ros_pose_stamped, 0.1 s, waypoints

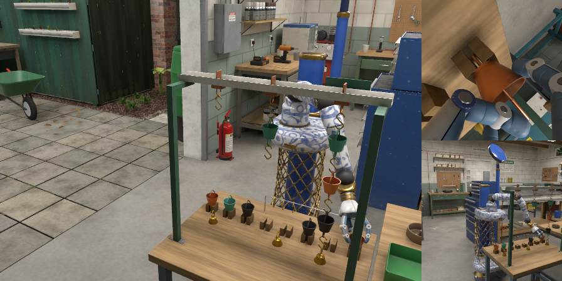R 545 420 64, 62 36 -70, 60 36 72, 49, tips 0 28 102, 31 15 149, -31 15 148. Base. Camera 1788 507 910, -80 -47 -37, -51 86 0
pose: {position: {x: 0.5449, y: 0.4196, z: 0.0642}, orientation: {x: 0.453, y: 0.803, z: 0.336, w: 0.195}}
gripper: {position: 0.0489}
thumb: {thumb_x: 0.0000, thumb_y: 0.0284, thumb_z: 0.1025}
index: {index_x: 0.0314, index_y: 0.0150, index_z: 0.1490}
middle: {middle_x: -0.0309, middle_y: 0.0147, middle_z: 0.1484}
base: {forward: 0.0000, left: 0.0000, turn_left: 0.000}

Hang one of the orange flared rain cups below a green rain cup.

pose: {position: {x: 0.5416, y: 0.4174, z: 0.1011}, orientation: {x: 0.454, y: 0.803, z: 0.336, w: 0.192}}
gripper: {position: 0.0339}
thumb: {thumb_x: 0.0000, thumb_y: 0.0284, thumb_z: 0.1022}
index: {index_x: 0.0170, index_y: 0.0103, index_z: 0.1456}
middle: {middle_x: -0.0160, middle_y: 0.0117, middle_z: 0.1451}
base: {forward: 0.0000, left: -0.0001, turn_left: 0.000}
